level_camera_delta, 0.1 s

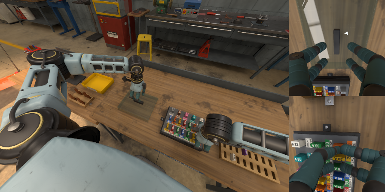R 284 509 131, 26 96 12, -39 21 -90, 0, tips 1 1 132, 19 13 106, -19 12 106, -19 -12 105. L -37 474 365, 0 100 0, 42 0 91, 38, tips 19 27 131, 19 -27 131, -19 -27 131, -19 27 131. Base. Camera 587, 0 79 61, 100 0 0

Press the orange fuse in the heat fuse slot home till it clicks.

R499512499500500499500t500500500i500500500m500500500r500500500 L500500500500500500499t500500499i500500500m500500500r500500500 B500500500
